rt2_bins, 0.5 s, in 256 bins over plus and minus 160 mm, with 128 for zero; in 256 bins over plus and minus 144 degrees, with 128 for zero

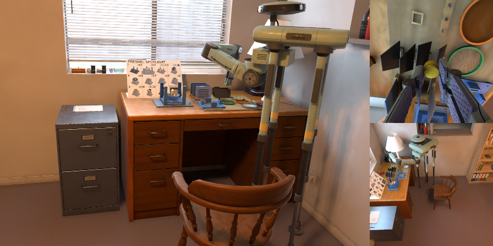R 523 -407 141, 14 15 -98, -79 62 -1, 26. Base. Camera -252 1900 576, 41 -86 -31, -89 -45 5

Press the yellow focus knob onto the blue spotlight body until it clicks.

0 129 224 120 128 128 130 254 128 128 128
